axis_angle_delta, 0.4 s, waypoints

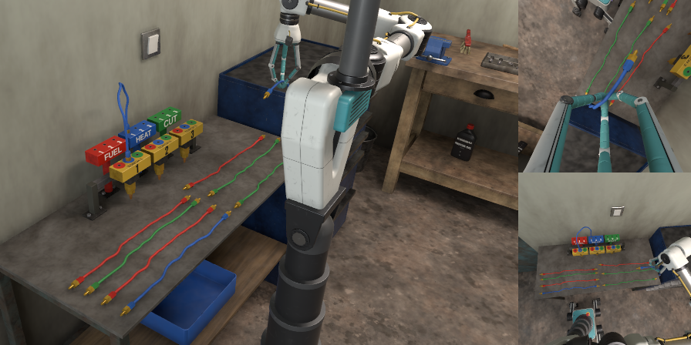R 362 -553 298, 0 0 -100, 100 -2 0, 0, tips 0 -3 201, 3 4 201, -5 3 201. Base. Camera -289 876 929, 38 -76 -53, -87 -49 8

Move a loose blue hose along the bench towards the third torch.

position: 0.3 -0.1 1.3; rotation: 0.03 0.09 1.00 0.6; gripper: 1.7; thumb: 0.0 1.5 -0.6; index: -1.9 -1.3 -0.9; middle: 1.8 -1.0 -0.8
base: 0.0 0.0 0.0
